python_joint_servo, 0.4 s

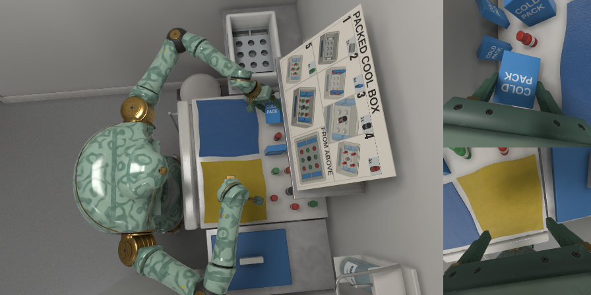R joints 142 28 -93 106 -97 116 -140, 458 -88 163, 0 0 -100, 0 -100 0, 110. L joints 118 65 -91 109 -115 61 -76, 646 259 91, 63 -34 -70, -68 18 -71, 72. Torso joints 153. Base. Camera 423 -138 1277, 1 21 -98, 100 -5 0
right.servo_j([2.470, 0.492, -1.620, 1.851, -1.690, 2.020, -2.447])
right.gripper.move(0.110)
left.servo_j([2.057, 1.127, -1.585, 1.905, -2.008, 1.070, -1.331])
left.gripper.move(0.072)
torso.move(0.153)
base.move(0.000, 0.000, 0.000)

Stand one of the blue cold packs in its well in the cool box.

left.servo_j([2.065, 1.158, -1.608, 1.959, -2.063, 1.024, -1.550])
left.gripper.move(0.062)
